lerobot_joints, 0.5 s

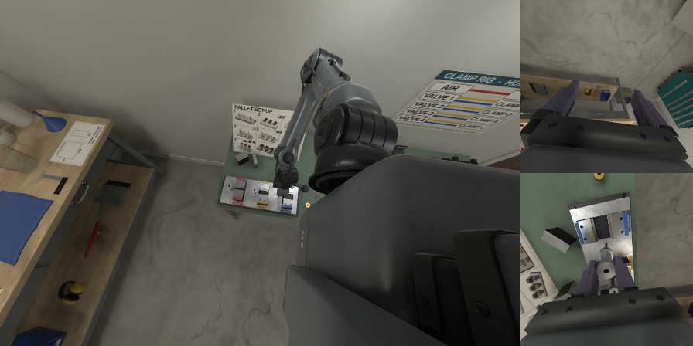R joints 12 75 -85 129 -28 -51 110, 106 -296 178, 0 0 -100, -1 100 0, 31. L joints -20 -6 22 130 21 -84 -38, 337 423 304, 36 22 -91, -14 97 18, 94. Torso joints 740. Base. Head -80 69. Camera 170 -55 997, 6 -36 -93, -98 -17 0
{"right_j1.pos": 11.8, "right_j2.pos": 74.6, "right_j3.pos": -84.6, "right_j4.pos": 128.9, "right_j5.pos": -28.0, "right_j6.pos": -51.1, "right_j7.pos": 110.2, "right_grip.pos": 33, "left_j1.pos": -19.9, "left_j2.pos": -6.4, "left_j3.pos": 21.9, "left_j4.pos": 130.1, "left_j5.pos": 21.0, "left_j6.pos": -84.4, "left_j7.pos": -37.7, "left_grip.pos": 100, "t1.pos": 740.0, "forward.pos": 0.0, "left.pos": 0.0, "turn_left.pos": 0.0, "pan.pos": -80.0, "tilt.pos": 68.8}

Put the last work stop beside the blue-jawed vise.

{"right_j1.pos": 9.4, "right_j2.pos": 67.9, "right_j3.pos": -85.8, "right_j4.pos": 117.6, "right_j5.pos": -20.3, "right_j6.pos": -48.1, "right_j7.pos": 103.0, "right_grip.pos": 0, "left_j1.pos": -19.9, "left_j2.pos": -6.4, "left_j3.pos": 21.9, "left_j4.pos": 130.1, "left_j5.pos": 21.0, "left_j6.pos": -84.4, "left_j7.pos": -37.7, "left_grip.pos": 100, "t1.pos": 740.1, "forward.pos": 0.2, "left.pos": -0.1, "turn_left.pos": 0.0, "pan.pos": -80.0, "tilt.pos": 68.8}
